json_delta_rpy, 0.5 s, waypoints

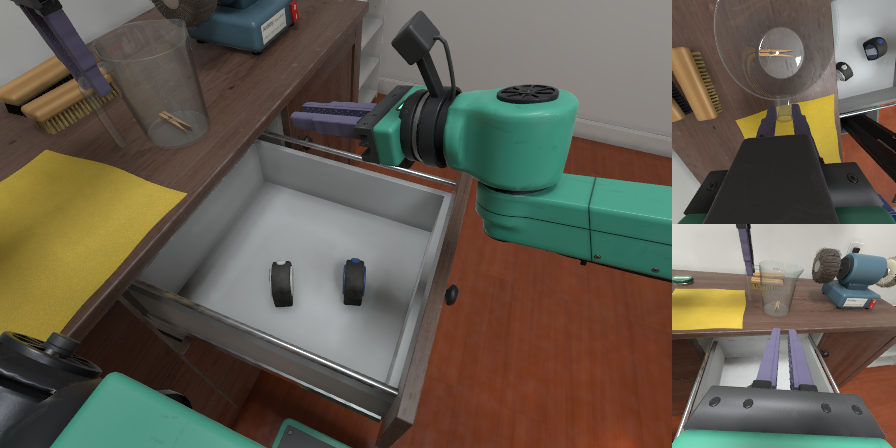R 433 193 341, 21 93 -30, 98 -21 3, 11. L 384 467 350, 8 -2 -100, -16 -99 1, 22. Camera 122 30 582, 57 24 -79, 38 -92 0

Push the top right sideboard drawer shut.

{"right": {"position": {"x": -5.5, "y": -120.5, "z": -47.3}, "rotation": {"roll": -10.9, "pitch": 2.5, "yaw": 5.6}, "grip": 0.07}, "left": {"position": {"x": 14.1, "y": 48.7, "z": 0.0}, "rotation": {"roll": 0.4, "pitch": 0.0, "yaw": 0.1}, "grip": 0.00}}
